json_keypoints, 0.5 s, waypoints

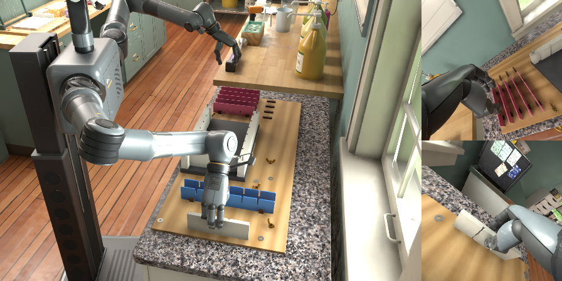R 485 -418 58, -2 -7 -100, -21 -97 7, 8, tips 17 33 124, 24 58 124, 6 57 125, -13 40 66. L 520 364 215, 0 0 -100, -100 10 0, 39, tips 17 -19 123, 26 -74 125, 6 -74 124, -15 -74 121. Base. Camera 474 -1245 874, -1 84 -55, 100 2 0
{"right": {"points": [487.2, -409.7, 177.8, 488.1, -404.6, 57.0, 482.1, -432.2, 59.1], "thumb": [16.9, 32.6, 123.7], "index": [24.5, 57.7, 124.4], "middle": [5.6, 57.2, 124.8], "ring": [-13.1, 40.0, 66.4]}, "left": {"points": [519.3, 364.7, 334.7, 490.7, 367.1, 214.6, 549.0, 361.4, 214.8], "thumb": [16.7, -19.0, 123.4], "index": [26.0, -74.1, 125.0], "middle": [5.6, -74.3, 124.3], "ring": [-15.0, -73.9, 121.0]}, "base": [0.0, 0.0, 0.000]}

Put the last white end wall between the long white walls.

{"right": {"points": [487.7, -409.8, 234.4, 487.7, -408.7, 114.0, 483.5, -428.2, 115.5], "thumb": [21.7, 67.6, 106.8], "index": [23.5, 40.1, 116.3], "middle": [5.6, 41.3, 115.5], "ring": [-13.1, 40.1, 61.3]}, "left": {"points": [519.4, 364.6, 334.7, 490.8, 367.0, 214.6, 549.1, 361.3, 214.8], "thumb": [16.7, -19.1, 123.4], "index": [26.2, -74.6, 125.0], "middle": [5.6, -74.3, 124.2], "ring": [-15.3, -74.7, 121.0]}}
